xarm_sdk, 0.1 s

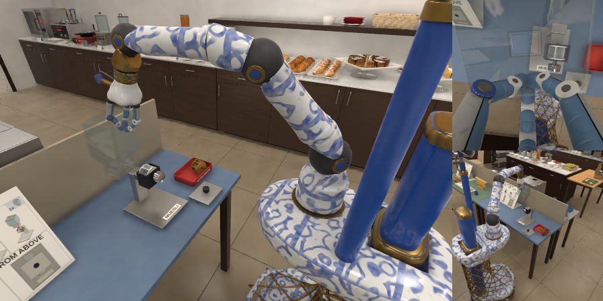R 594 279 424, 26 10 -96, -27 -95 -17, 0, tips 0 -7 146, 5 2 146, -9 5 146. Base. Camera -39 641 761, 49 -69 -54, -81 -58 0
arm.set_servo_cartesian([593.9, 278.7, 423.9, -170.0, -12.8, -18.2])
arm.set_gripper_position(0)
arm.move_thumb(0.0, -6.7, 145.6)
arm.move_index(5.4, 2.1, 146.2)
arm.move_middle(-8.7, 5.2, 146.0)
base.move(0.0, 0.0, 0.0)

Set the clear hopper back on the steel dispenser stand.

arm.set_servo_cartesian([592.4, 231.4, 426.5, -169.8, -12.7, -23.5])
arm.set_gripper_position(122)
arm.move_thumb(0.0, 11.3, 134.1)
arm.move_index(-20.1, -11.9, 125.0)
arm.move_middle(16.9, -10.1, 125.9)
